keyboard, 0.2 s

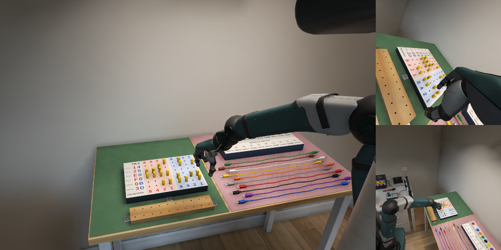R 73 554 755, 0 100 1, -60 -1 80, 34, tips 15 13 124, 15 81 125, 7 44 74. Camera 692, 1 45 89, 100 -3 0

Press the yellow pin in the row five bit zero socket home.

> a4 r16 s31 q3
